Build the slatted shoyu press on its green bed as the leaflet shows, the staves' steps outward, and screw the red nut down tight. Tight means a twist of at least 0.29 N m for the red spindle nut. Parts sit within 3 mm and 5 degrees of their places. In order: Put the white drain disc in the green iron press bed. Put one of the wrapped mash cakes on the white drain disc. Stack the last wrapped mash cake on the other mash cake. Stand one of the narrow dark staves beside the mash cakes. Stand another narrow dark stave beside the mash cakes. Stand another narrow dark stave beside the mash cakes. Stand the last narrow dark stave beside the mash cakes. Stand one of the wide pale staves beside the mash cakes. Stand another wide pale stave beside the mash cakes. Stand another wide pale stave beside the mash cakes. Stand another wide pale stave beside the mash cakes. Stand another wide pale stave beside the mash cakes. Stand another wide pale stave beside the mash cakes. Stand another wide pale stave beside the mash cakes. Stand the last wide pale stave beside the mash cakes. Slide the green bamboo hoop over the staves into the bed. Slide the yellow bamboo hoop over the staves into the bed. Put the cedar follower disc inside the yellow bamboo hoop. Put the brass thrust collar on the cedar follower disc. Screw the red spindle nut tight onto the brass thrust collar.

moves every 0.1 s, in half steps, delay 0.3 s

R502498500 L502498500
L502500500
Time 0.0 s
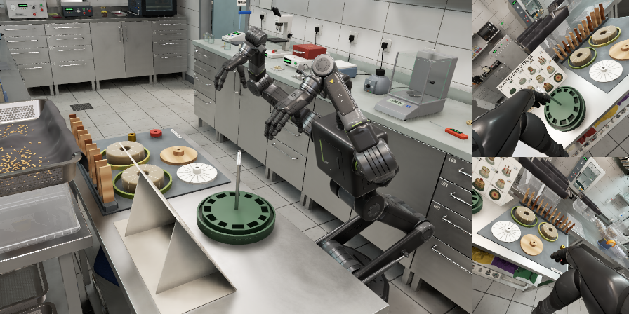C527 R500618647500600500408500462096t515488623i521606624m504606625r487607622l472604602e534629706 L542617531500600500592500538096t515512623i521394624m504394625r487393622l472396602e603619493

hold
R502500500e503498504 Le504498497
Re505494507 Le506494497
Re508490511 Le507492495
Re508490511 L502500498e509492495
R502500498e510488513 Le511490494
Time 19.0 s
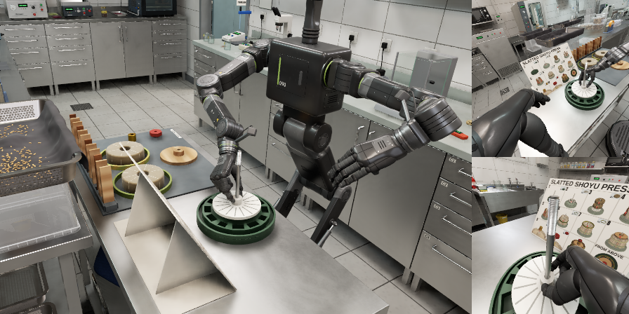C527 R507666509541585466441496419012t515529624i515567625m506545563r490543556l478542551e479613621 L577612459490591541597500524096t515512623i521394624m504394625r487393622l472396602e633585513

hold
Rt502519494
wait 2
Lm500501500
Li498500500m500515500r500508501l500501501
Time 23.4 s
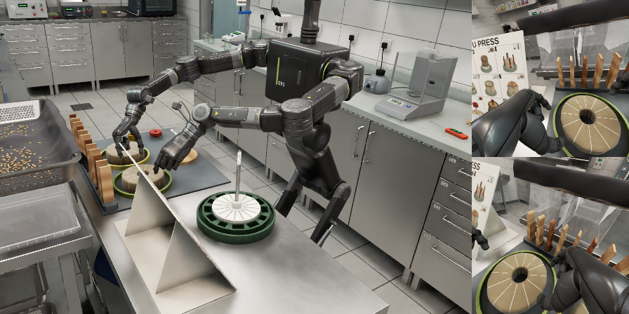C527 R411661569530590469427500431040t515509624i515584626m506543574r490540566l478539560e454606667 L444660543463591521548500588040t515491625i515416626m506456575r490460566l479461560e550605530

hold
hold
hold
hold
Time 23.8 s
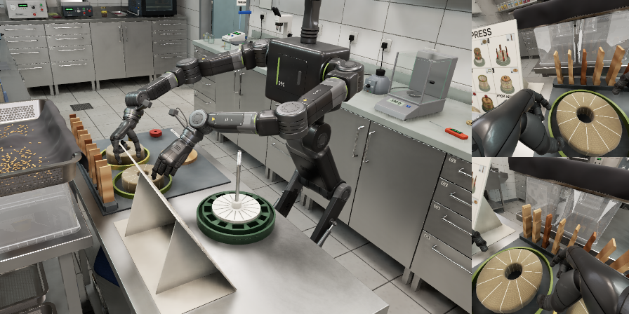C527 R409665569529591469427500431040t515509624i515584626m506543574r490540566l478539560e455608666 L443665543463591520547500588040t515491625i515416626m506456575r490460566l479461560e548608532

R506496497 L504498497
R507496495 L505498495
hold
hold
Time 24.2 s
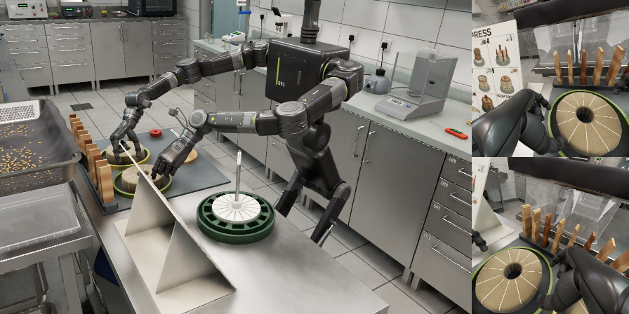C527 R409665569529591469427500432040t515509624i515584626m506543574r490540566l478539560e455608666 L443665544463591520547500588040t515491625i515416626m506456575r490460566l479461560e548608532

hold
R506512499 L504514501
R508528497 L502530502
R513546492e507520481 L499546504
R515548490 L493546507
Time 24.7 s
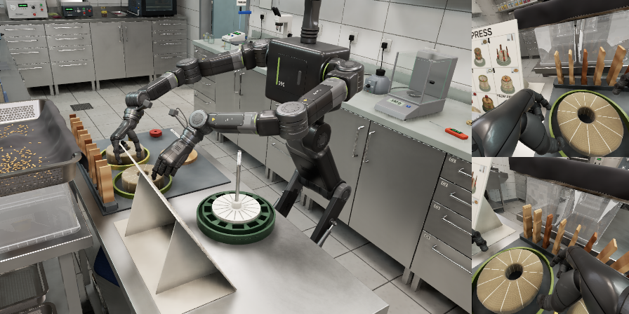C527 R410665569529591469427500431040t515509624i515584626m506543574r490540566l478539560e455608666 L444665543463591520547500588040t515491625i515416626m506456575r490460566l479461560e548608532

R518534487 L489534512
R520512487 L486512514
R520498487 L486498514
R520496487 L488496514
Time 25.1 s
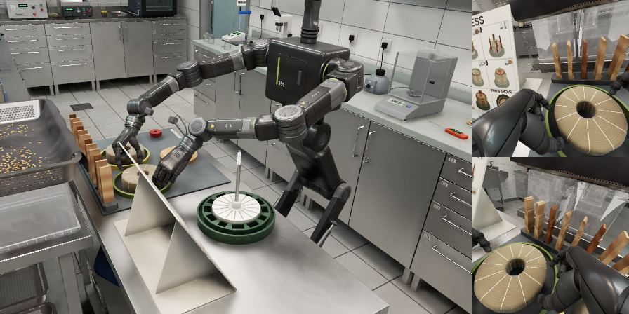C527 R411673567529591469427500431040t515509624i515584626m506543574r490540566l478539560e456611664 L443673544463591520547500588040t515491625i515416626m506456575r490460566l479461560e547612535

L490498514500500502500e486496516
Rt504499501 L491498511t505500500
Rt506498501i503497500 Li502500500
Lt508500500i503500500
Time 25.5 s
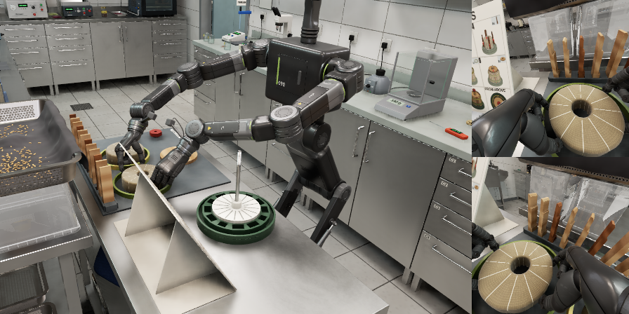C527 R414675566528591469427500432040t512510624i514586625m506543574r490540566l478539560e456612663 L440675545463591519546500589040t511491624i514416625m506456575r490460566l479461560e545613538

Rt506499500
Rt504504500i502494501m500500499r500500499l500500499 Lt509499501
Rt504507500i502491501m500500497r500500497l501500497 Lt510499501i503500501
Rt504510500i502488500 Lt506494501i502507501
Rt504510500m500500497r500500497l501501497 Lt504489500i501512500
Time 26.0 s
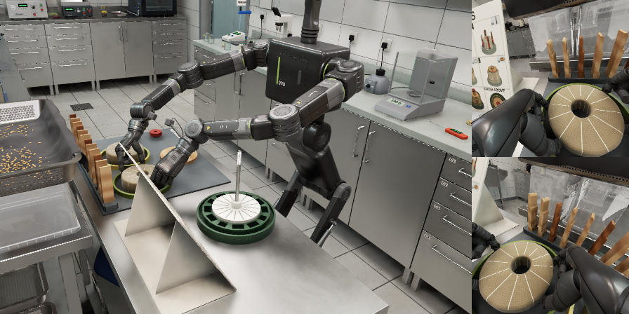C527 R414675566528591469427500432040t512510624i513586625m506543574r490540566l478539560e456612663 L440675545463591519546500589040t511491624i514415625m506456575r490460566l479461560e544613539

Ri503488500m500500497r500500497l501501497 Lt504497500i501504500m500500499l500500499
Rm500500497r500500497 Lt505492500i502508500m500500497r500500498l500500498
R513490490m500500497r500500497l500500498 L497490510t505488499i503512499r500500497l500500497
R513476490 L497474510t506488500i503513499m500500497r500500497
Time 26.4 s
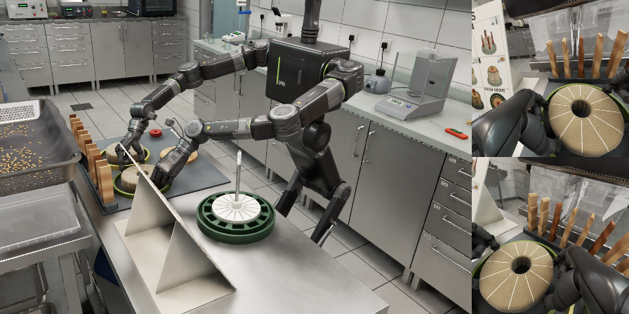C527 R414675566528591469427500432037t511512624i512585625m506544570r490540562l479539556e456611663 L440675545463591519546500589038t510490624i513417625m506456575r490460566l479461560e544613539

R518448487m500500497r500501497l500500498 L501446506t506488500m500500497r500500497l501500497
R530414482 L512412500i503513499m500500497r500500497
R552396471m500500497l500501498e485444510 L535396489e527448450
R577402457 L559402476t506488499i503514499m500500497r500500497l500500498e550446435
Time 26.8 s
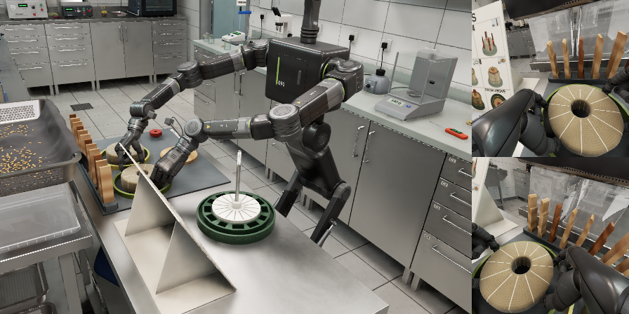C527 R413673566528591470426500432037t510513624i512586625m506544567r490540559l479540554e456611663 L440673545463591519546500589036t510488624i513417625m506456571r490460563l479461557e544612538

R594414447m500501498r499501499l500501499 L574414464
R599420442 L579420459m500500497r500499497l500500498
R597422442 L579420459502504502500
R597422444r500502499l500501500 L579420461m500500497l500499498e579458447
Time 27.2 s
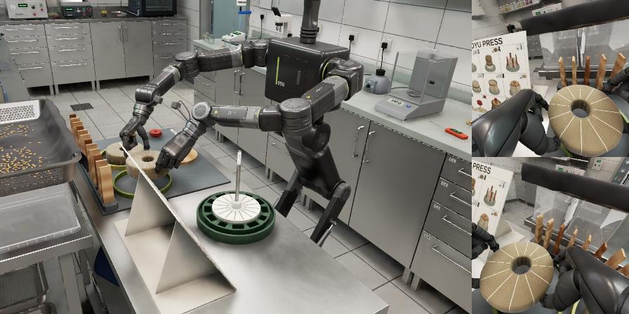C527 R422656561528591469426500432037t510513624i512586625m506544564r490541557l478541552e453601666 L448656541463591518545500589036t509487624i513417625m506456567r491460559l479460554e550604529

R599420444498498498500 L579420461r499499499
R599420444e506458455 L580420463
R599420444e509456448 L581420461m500499499r499498499l500499499e586464466
R600420446 L580420463500504502500e587462472
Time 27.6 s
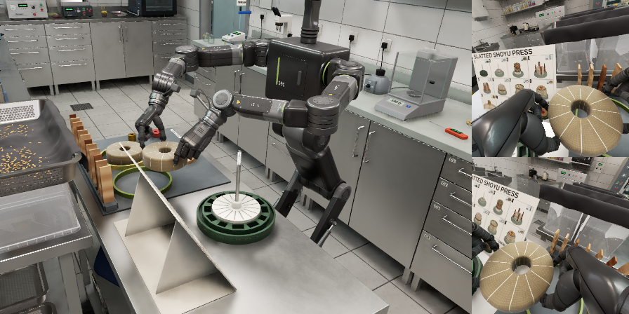C527 R439642552528591470426500433037t510513624i512586625m506545563r490542556l478542551e453594663 L465642531463591519546500589035t509487624i513417625m506456564r491459557l479460552e567596516

R599418444 L579418461e588462478
R600426446498498500500 L579426461e585468484
R601430444 L581430461
R605432443 L585432460500504502500
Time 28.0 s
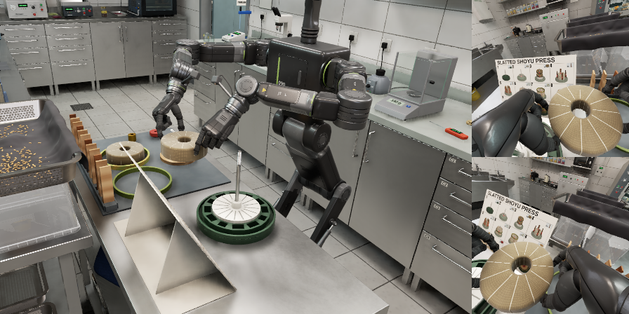C527 R456628542528591469426500433037t509513624i512586625m506545563r490543556l478542551e454585655 L482628522463591519546500589035t509486624i513417625m506455563r490457556l478459551e585589509

R609444443498498498500 L589444457
R613454440e546466421 L593454455
R611474440 L593474455
R605500443 L587500460500506502500
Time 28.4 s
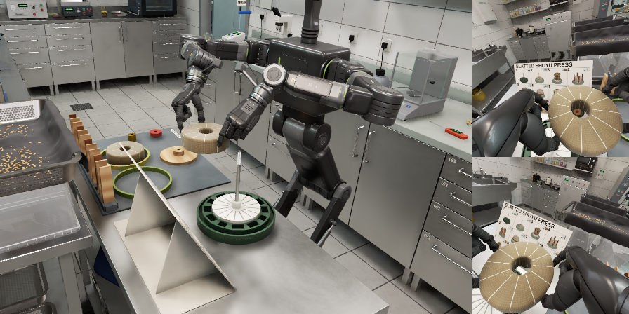C527 R474616532527591469425500433037t509513624i512586625m506545563r490543556l478542551e459578643 L500616512463591519546500589035t509486624i513417625m506455563r490457556l478459551e604584507

R585530456 L565532471
R555562474498498498500 L535562489
R527584490e511544476 L509582505
R514590498e504548487 L494590513e510514503
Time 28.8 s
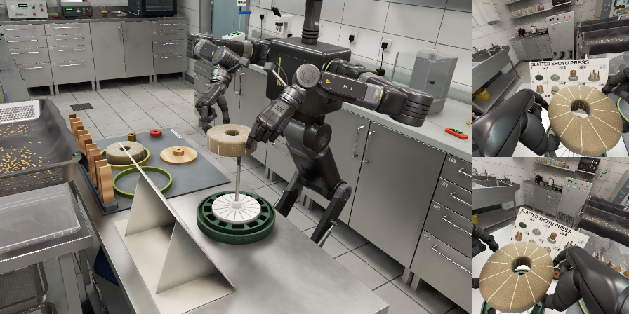C527 R493614521527591469425500433037t509513624i512586625m506545563r490543556l478542551e468574629 L519614501463591520547500588035t510486624i513417625m506455563r490457556l478459551e624585510

R510588499e505548489 L492588515e502516502
R514588498e508552487 L494588513
R516588498e510554486 L496590513
R516588498e511556490 L496588513
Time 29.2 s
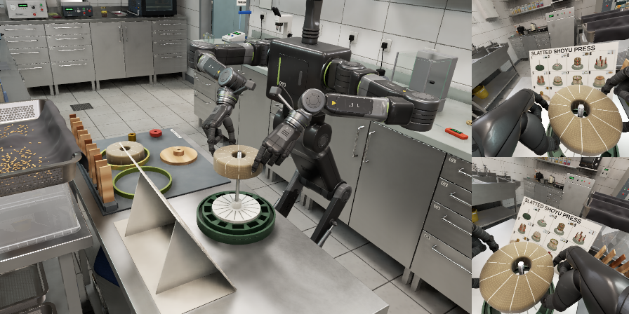C527 R496631519527591469425500434037t509513624i512586625m506545563r490543556l478542551e470582624 L522631499463591520547500588034t510485624i513417625m506455563r490457556l478459551e631588512

R514578498e511550492 L494578515
R512556498e511534492 L492554513
R512530498e511522490 L492530513
R512510498 L492510513500502502500
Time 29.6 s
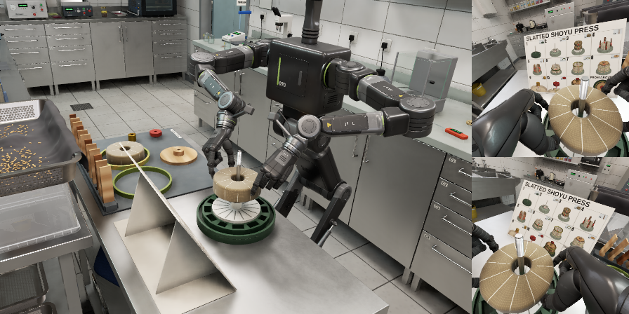C527 R497650519527591470425500434037t509513624i512586625m506545563r490543556l478542551e471592623 L523650499463591520547500588034t510485624i513417625m506455563r490457556l478459551e631593512

hold
hold
hold
R514492500 L494492515
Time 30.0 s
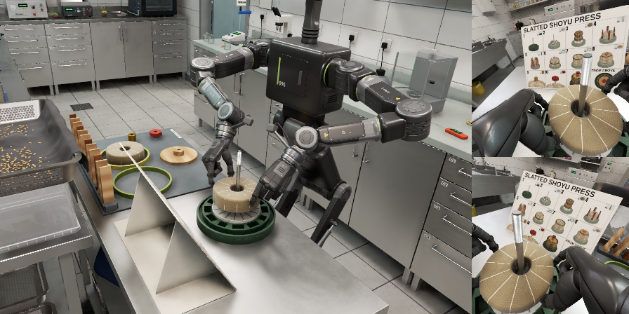C527 R497657519527591469425500434037t509513624i512586625m506545563r490543556l478542551e472598623 L523657499464591520547500588034t510485624i513417625m506455563r490457556l478459551e629595512

R514494502 L494494517
R514498502 L494498517
R514504500 L494504515
R512516498 L492516513
R512526498 L492524513
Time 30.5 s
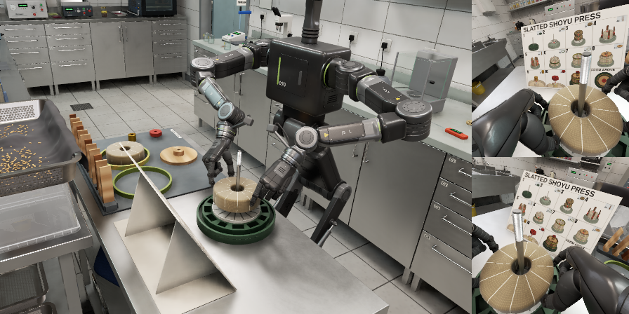C527 R497658520527591469425500434037t509513624i512586625m506545563r490543556l478542551e472598623 L523658499464591520547500588034t510485624i513417625m506455563r490457556l478459551e629595512

R512524498 L492522513
R512512496 L492512513
L492502513
R514498498
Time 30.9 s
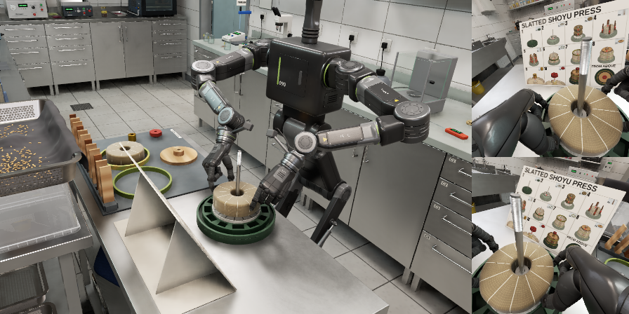C527 R497663520527591469425500434037t509513624i512586625m506545563r490543556l478542551e472601624 L523662500464591520547500588034t510485624i513417625m506455563r490457556l478459551e629597512

hold
hold
R503498506t506507500i503489500m500500501r500500501 L503496504t505492500i503513500m500500501l500500501
R490498516t506502500i503494500m500499505r500500503l500500502 L514494498t505499500i503507500m500501505r500501502l501502502
R470498532500500500500t505496500i502499500m500501507r500498507l501497505e476492530 L519482505502504502500t504506501i502498501m500501509r500502505l501502505
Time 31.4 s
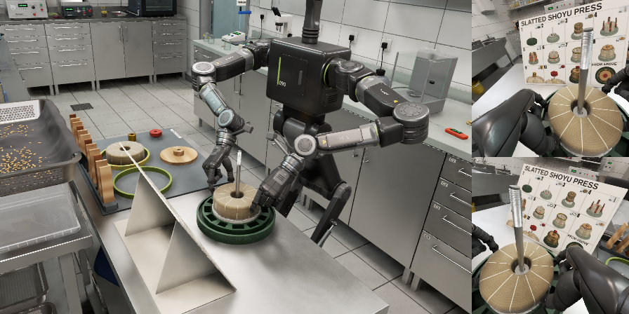C527 R497664520527591469425500434037t509513624i512586625m506545563r490543556l478542551e473602623 L523664500463591520547500588033t510485624i513417625m506455563r490457556l478459551e628598512

R448496550500504500500t502493500i501503500m500499509r500498508l501497507e466488543 L516464526500506502500t502511501i501491500m500499507r500502509l501502507
R426496567500510500500m500499507e456490563 L500440557500506500500i500492500m500500506
R414498578500514500500t500497500m500499504r500499503l500500503e454494577 L481426585500508500500l500500503
R410500583500516500500e458494578 L468418605500510500500r500500502l500500502
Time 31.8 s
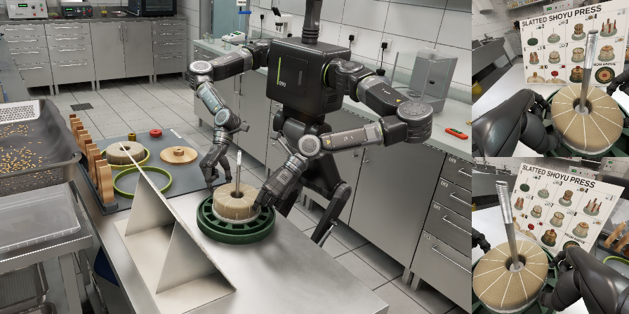C527 R493664524528591469425500433037t515512624i515583625m506545569r490541561l478540555e470602626 L526662500463590522549499587034t515486624i515419626m506456570r490459560l479461554e631597513

R416500576500516500500r500500501e466494573 L466420606500510500500
R441500555500510500500r500500501e477496554 L458428603500512500500
R464500533500506500500e488498530 L445440596500514500500
R486498516 L420468580500516500500
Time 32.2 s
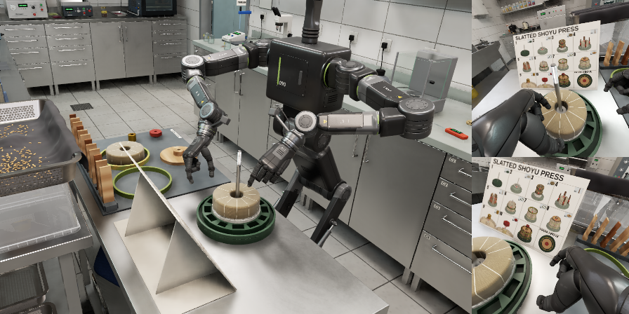C527 R476664538525591466419500441042t515507624i515586625m506543574r490540565l478539559e461600641 L522648516464590523554500584043t515493625i515414625m506456574r490460566l478461559e631594512

L399500558500516500500e379510488
L389536529500514500500e385520498
L390556507500512500500e398528506
L395572488500510500500e413536512
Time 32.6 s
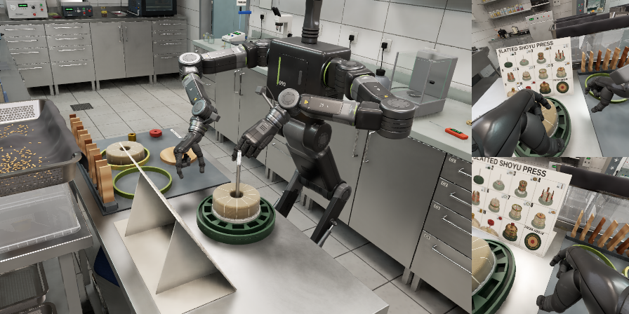C527 R469664544523591465417500444043t515507624i515586625m506543574r490540566l478539559e457600649 L508639534466590526561500579043t515493625i515414625m506456574r490460566l479461560e615594508

L400574479500508500500e418536517
L406574479498508502500e422538523
R500498502 L414568479498508502500e427536526
L437552484e446526522
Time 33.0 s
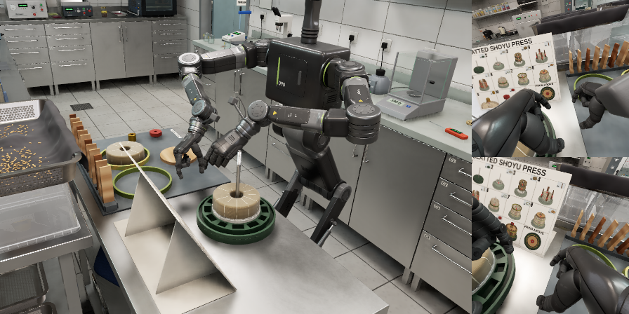C527 R469664544523591465417500444043t515507624i515586625m506543574r490540566l478539559e457600649 L486650534469591529568499573043t515493625i515414625m506456574r490460566l479461560e594599509

L460534489498502502500
L483516494
hold
L502498500500500500500
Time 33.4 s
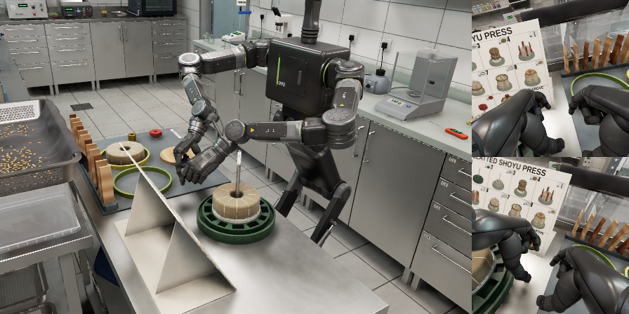C527 R469664544523591465417500444043t515507624i515586625m506543574r490540566l478539559e457600649 L470663530471591531571499570043t515493625i515414625m506456574r490460566l479461560e579605513

L502498500
hold
hold
hold
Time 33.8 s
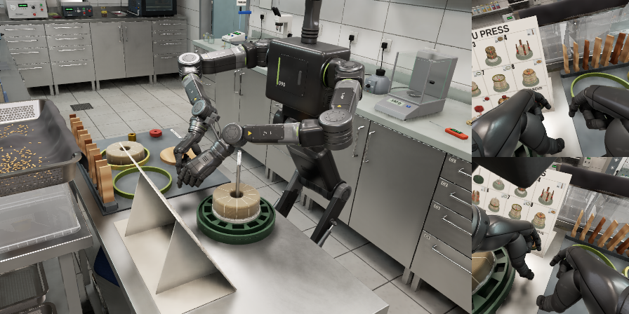C527 R469664544523591465417500444043t515507624i515586625m506543574r490540566l478539559e457600649 L469664530471591531572500570043t515493625i515414625m506456574r490460566l479461560e577606514

hold
R501498504 L501496504
hold
hold
L501498504
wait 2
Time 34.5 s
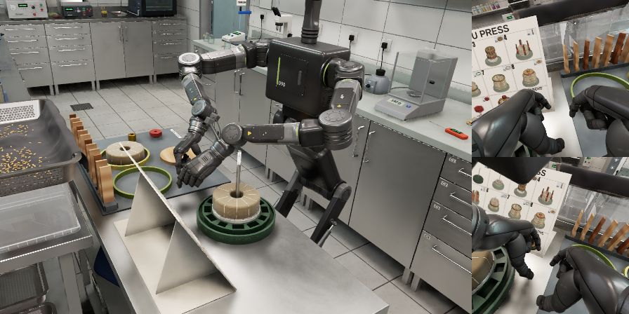C527 R469664544523591465417500444043t515507624i515586625m506543574r490540566l478539559e457600649 L469664530471591530572500570043t515493625i515414625m506456574r490460566l479461560e577606514

B502498495
B507492482
B514484463
B519477448
B522473440
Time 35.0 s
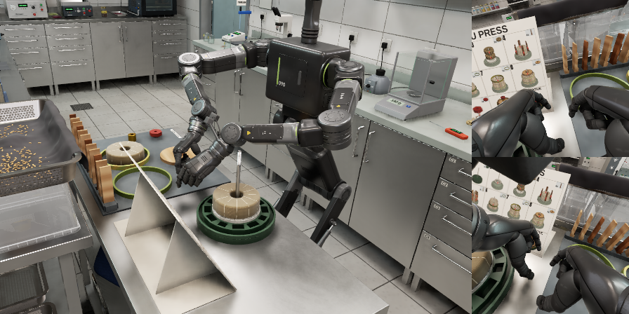C527 R468664545523591465417500445043t515507624i515586625m506543574r490540566l478539559e457600649 L468664531471590531572500569043t515493625i515414625m506456574r490460566l479461560e576606514

B522474443
B518479454
B510487472
R514492496
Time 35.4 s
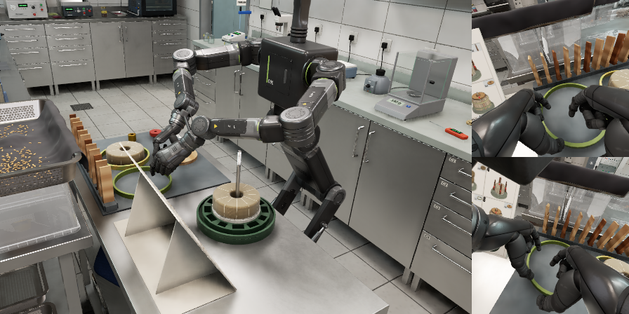C527 R442665565518591462409500458043t515507624i515586625m506543574r490540566l478539559e449600667 L441665550476591535582500558043t515493625i515414625m506456574r490460566l479461560e549606517

hold
hold
hold
hold
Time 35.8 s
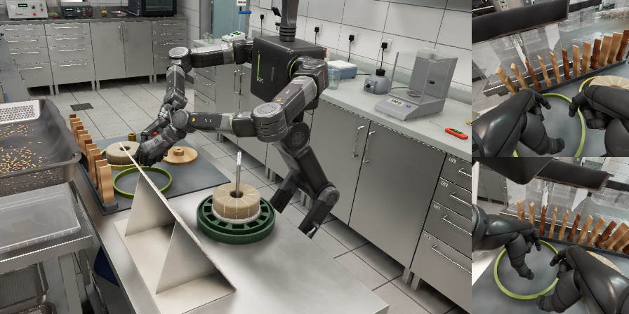C527 R432664575515591461407500464043t515507624i515586625m506543574r490540566l478539559e445600680 L430664561478591536586500552043t515493625i515414625m506456574r490460566l479461560e531606520

hold
hold
hold
hold
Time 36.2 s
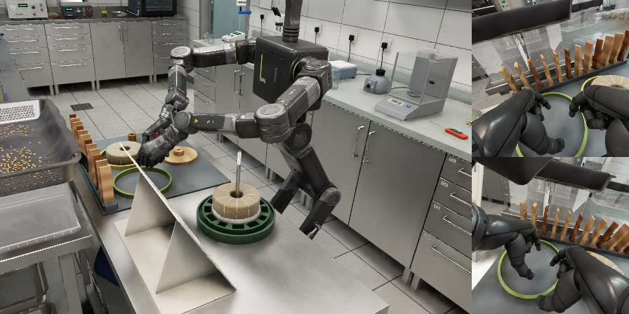C527 R433664574515591461407500464043t515507624i515586625m506543574r490540566l478539559e445600679 L430665560478591536585500552043t515493625i515414625m506456574r490460566l479461560e532606521

hold
R492498513500502500500t500502500i500498500 L491496509500502500500i500502500
R481496527500504500500t500504500i500496500r500500499 L479494521500504500500t500499500
R463494554500508500500t500502500i500499500r499500500 L459490540500506500500t500494500i500507500m500500499r500500498l500499498
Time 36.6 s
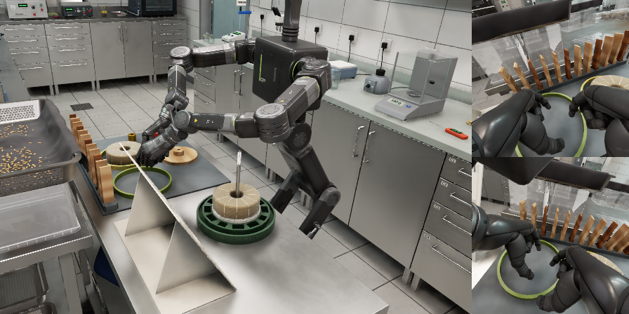C527 R433664574515591461407500464043t515507624i515586625m506543574r490540566l478539559e445600679 L430664560478591536585500552043t515493625i515414625m506456574r490460566l479461560e532606521

R450492574500512500500r500500501e497488563 L441488557500510500500t500501500i500501500m500500501r501500500l501500500
R436490592500516500500t500499500i500501500r500500501e500488573 L425484571498512500500t500497500i500504500m500501500r500500499l501500500
R431488598498516500500e502484576 L420486576498514500500t500501500i500497500m500500501r500500501
R429488601498516500500e507484578 L423490571498514502500
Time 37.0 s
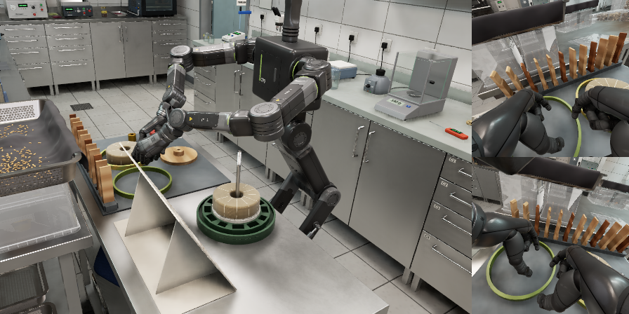C527 R428664581513591461405500468039t515510624i515584625m506543574r490540566l478539559e445600684 L424664565479590537587499549037t515490625i515419625m506456573r490460565l478461559e527606523

R429492601500516500500e510488573 L436502559500510502500
R429488599500516500500e514490569 L459510538500506502500
R431490596500516500500e515488563 L484520516
R436496590500516500500e513492549 L500518500
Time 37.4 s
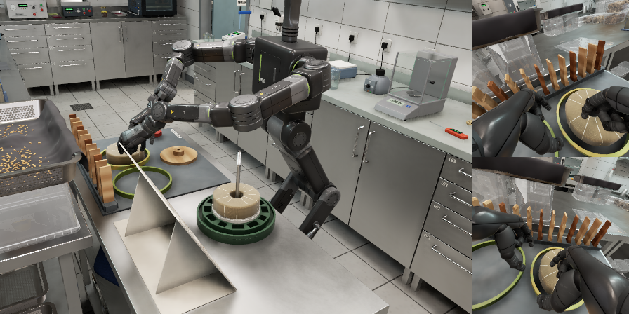C527 R413662600509591459402500479040t515509624i515584625m506543574r490540567l478539559e445597699 L408662579483591538592500540039t515491625i515416626m506456574r490460566l479461559e513605537

R444502578500514502500e511494539
R465514551502510502500e507504519
R485524524
R499520506
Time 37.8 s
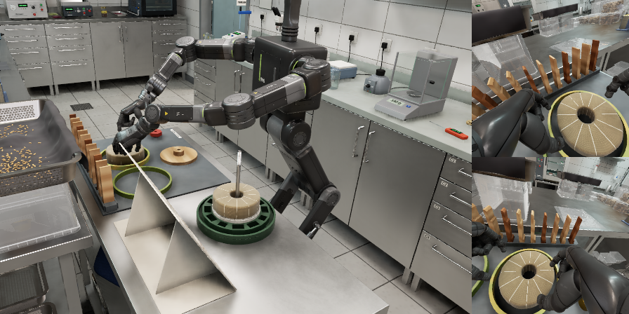C527 R398661619504590458401500490040t515509624i515584625m506543574r490540567l478539559e448594712 L404665583484591539592500539040t515491625i515416625m506456575r490460566l479461559e508607545

R502506500500500500500
hold
hold
hold
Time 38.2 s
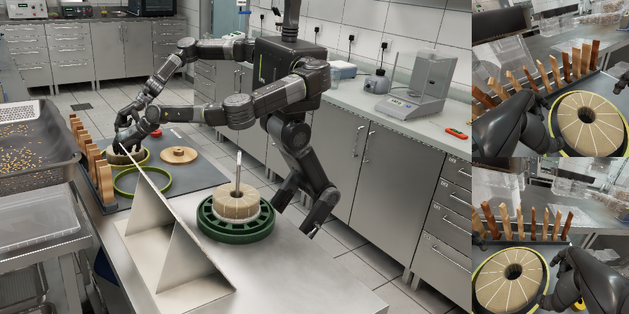C527 R394665624503591458400500493040t515509624i515584625m506543574r490540567l478539559e449596715 L404665583483591539592500539040t515491625i515416625m506456575r490460566l479461559e508607545

hold
hold
R504498497
R503498495
L504498497
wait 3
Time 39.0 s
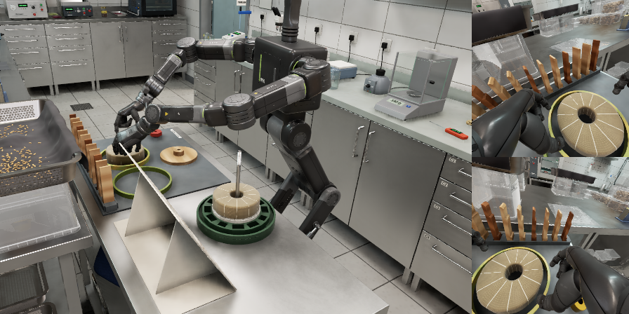C527 R394665624503591458400500493040t515509624i515584625m506543574r490540567l478539559e448596715 L404665583483591539592500539040t515491625i515416625m506456575r490460566l479461559e508607545

R506512499 L504512501
R508528497498502500500 L503528504
R509546491 L503546510
R506550485 L500550512
R507534479 L498534518
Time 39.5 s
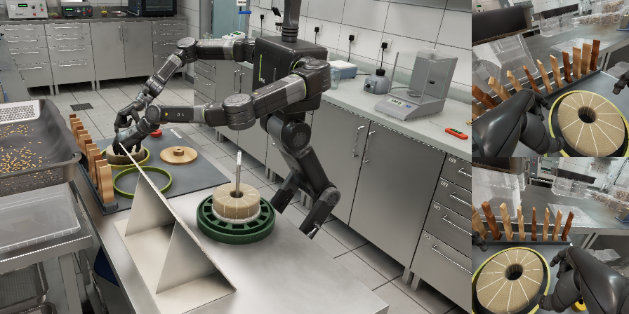C527 R394666624503591458400500493040t515509624i515584625m506543574r490540567l478539559e448596714 L404666582483591539592500539040t515491625i515416625m506456575r490460566l479461559e508608545

R507512477500500500500 L497512521
R507496477 L499498520500500500500e490494517
R509496479 L501498520
Lt502500500
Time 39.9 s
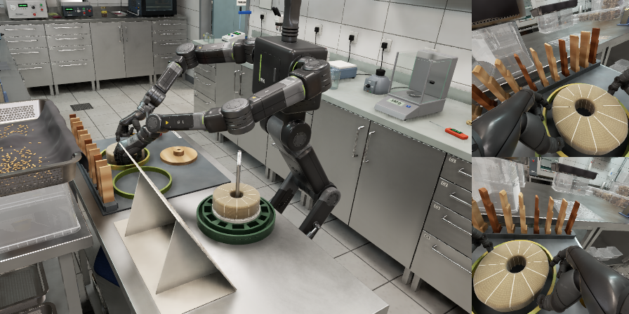C527 R395675621503590457400500494040t515509624i515584625m506543574r490540567l478539559e448602711 L404675585484591539592500539040t515491625i515416625m506456575r490460566l479461559e507613549

R508498483t504500500 Lt504501500
Rt506500500i503498500 L502498512t505501500
Lt506501500i502502500
Rt507500501i503497501 Lt507501500
